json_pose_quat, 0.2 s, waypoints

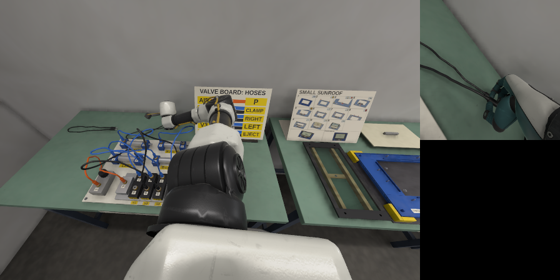R 306 -728 55, -1 -2 -100, 41 -91 1, 0, tips 18 36 105, 19 57 107, 7 43 64, -10 41 58, -22 41 52. Base. Head -85 49. Camera -4 -85 679, 6 -65 -76, -100 -9 0
{"arm": {"position": [0.306, -0.728, 0.055], "rotation": [0.009, 0.978, 0.209, -0.009], "gripper": 0.000, "thumb": [0.018, 0.036, 0.105], "index": [0.019, 0.057, 0.107], "middle": [0.007, 0.043, 0.064], "ring": [-0.010, 0.041, 0.058], "little": [-0.022, 0.041, 0.052]}, "base": [0.000, 0.000, 0.000], "head": [-1.482, 0.853]}

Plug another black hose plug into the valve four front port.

{"arm": {"position": [0.343, -0.751, 0.145], "rotation": [0.045, 0.944, 0.307, -0.114], "thumb": [0.021, 0.054, 0.094], "index": [0.023, 0.039, 0.095], "middle": [0.007, 0.044, 0.063], "ring": [-0.010, 0.044, 0.055], "little": [-0.022, 0.042, 0.050]}}
